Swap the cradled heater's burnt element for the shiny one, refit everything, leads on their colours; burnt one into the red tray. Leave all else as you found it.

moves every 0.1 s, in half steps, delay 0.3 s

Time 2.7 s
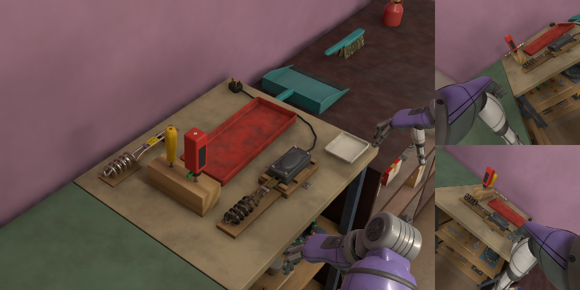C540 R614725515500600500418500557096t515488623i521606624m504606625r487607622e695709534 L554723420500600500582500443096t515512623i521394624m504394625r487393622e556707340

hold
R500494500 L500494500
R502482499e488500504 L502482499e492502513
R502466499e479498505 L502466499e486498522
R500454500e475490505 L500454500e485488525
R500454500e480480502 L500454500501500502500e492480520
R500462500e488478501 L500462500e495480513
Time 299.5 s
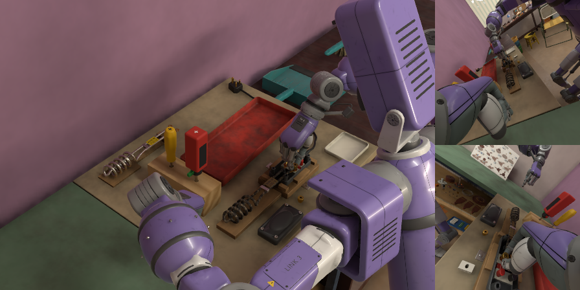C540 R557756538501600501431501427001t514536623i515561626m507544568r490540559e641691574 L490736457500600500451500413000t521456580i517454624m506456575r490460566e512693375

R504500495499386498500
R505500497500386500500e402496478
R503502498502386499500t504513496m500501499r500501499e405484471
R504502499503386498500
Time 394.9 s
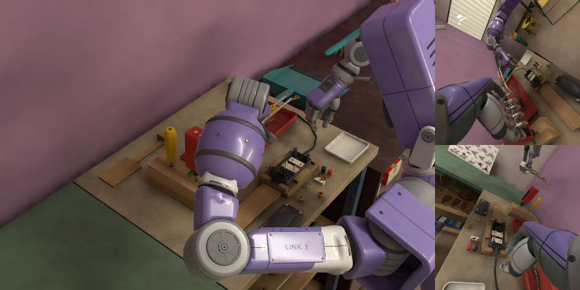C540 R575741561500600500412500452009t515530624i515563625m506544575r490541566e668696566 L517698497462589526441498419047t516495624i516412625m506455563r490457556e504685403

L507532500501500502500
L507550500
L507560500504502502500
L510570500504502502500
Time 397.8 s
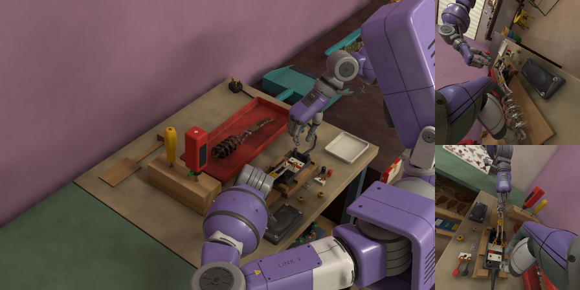C540 R563745550500600500412500452009t515530624i515563625m506544575r490541566e656697569 L521752498458586529439497420046t516495624i516412625m506455563r490457556e505706395

hold
hold
L503498501
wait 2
L500502500
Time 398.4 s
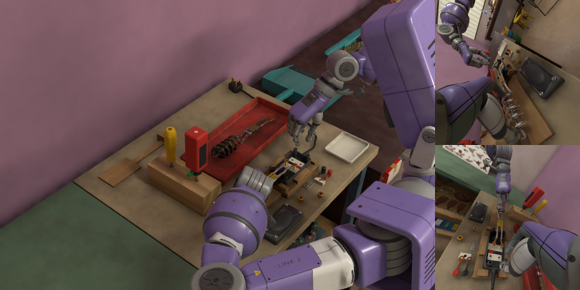C540 R563745550500600500412500452009t515530624i515563625m506544575r490541566e656697569 L521752498458586529440498420047t516495624i516412625m506455563r490457556e506706395

L500506500
L500508500
L500508500
hold
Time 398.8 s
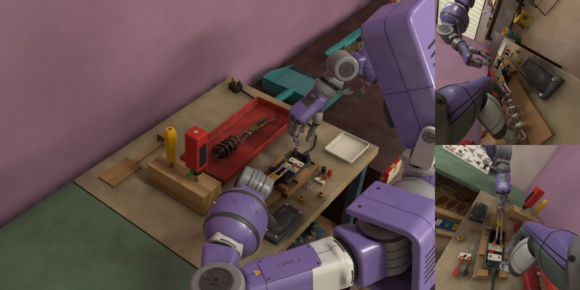C540 R563745550500600500412500452009t515530624i515563625m506544575r490541566e656697569 L521753498458586529440498420047t516495624i516412625m506455563r490457556e505706395

R500500500
hold
hold
L501494502
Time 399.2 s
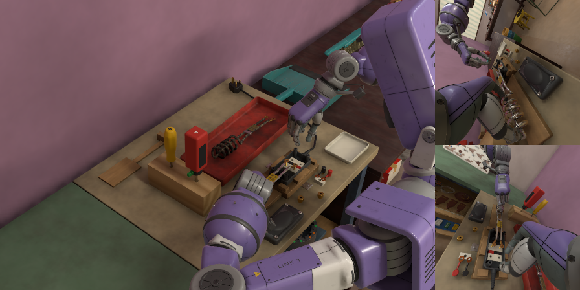C540 R563745550500600500412500452009t515530624i515563625m506544575r490541566e656697569 L521754498459586530439499421047t516495624i515412625m506455563r490457556e506707394

L501490502
L501490502
L500492500
hold
hold
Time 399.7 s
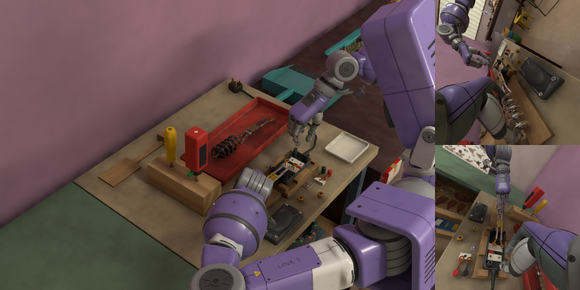C540 R563745550500600500412500452009t515530624i515563625m506544575r490541566e656697569 L521753498458586530439498421047t516495624i516412625m506455563r490457556e506706395

hold
L503496498500498500500
L505496497
L505496497500496500500
L505496497
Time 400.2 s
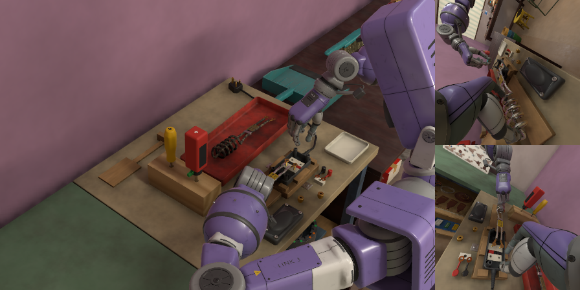C540 R563745550500600500412500452009t515530624i515563625m506544575r490541566e656697569 L521752498458586529439498420047t516495624i516412625m506455563r490457556e505706395

L505498497
hold
hold
L500498500502500499500
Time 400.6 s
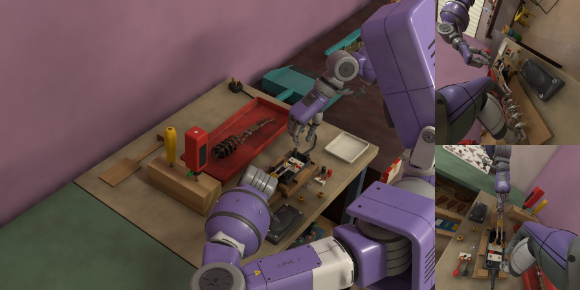C540 R563745550500600500412500452009t515530624i515563625m506544575r490541566e656697569 L522752497457586528441497419047t516495624i516412625m506455563r490457556e505706395

hold
hold
hold
hold
